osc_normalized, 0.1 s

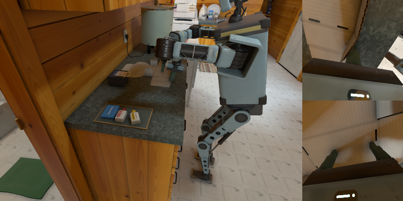R 519 -119 15, 9 2 -100, 22 -98 0, 100. L 384 54 18, 15 -2 -99, -97 -20 -14, 0. Base. Camera 96 1127 564, 32 -76 -56, -92 -40 1

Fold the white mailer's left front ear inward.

[0.000, 0.000, 0.000, 0.000, 0.000, 0.000, -0.82, 0.074, -0.026, 0.000, -0.078, 0.018, -0.006, 1.00, 0.000, 0.000, 0.000]
